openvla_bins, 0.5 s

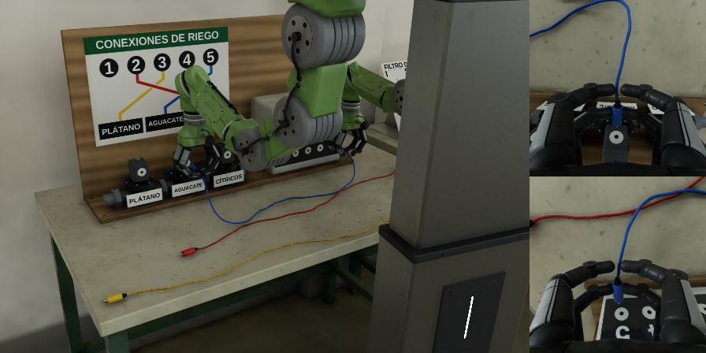R 262 -69 1744, -2 91 41, -88 18 -44, 6, tips 18 -11 131, 18 11 131, -18 13 131, -18 -13 131. L -182 -4 1483, -1 92 40, -85 21 -49, 5, tips 18 11 130, 18 -11 130, -18 -13 131, -18 12 131. Base. Camera 704, 1 -91 -40

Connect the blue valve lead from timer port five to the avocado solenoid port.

123 125 133 128 126 127 11 128 128 128 128 128 128 128 127 127 128 130 127 125 124 133 128 130 129 11 128 128 128 128 128 128 128 129 128 128 127 127 128 128 128
